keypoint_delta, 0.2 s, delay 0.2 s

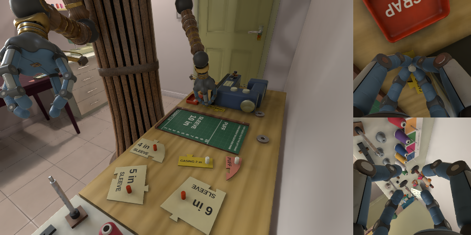R -318 182 350, 24 67 -70, -1 -72 -69, 60, tips 0 -40 179, 39 0 179, 0 39 179, -39 0 179. L 163 525 966, 18 97 14, 12 -16 98, 9, tips 0 14 178, 15 0 178, 0 -15 178, -14 0 178. Base. Camera 557, -3 55 84, 100 5 0

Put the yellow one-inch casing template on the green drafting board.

R500500500500503503500497497t500500500i500500500m500500500r500500500 L500483498498501492501498510t500479485i467500476m500533476r533500476 B500500500
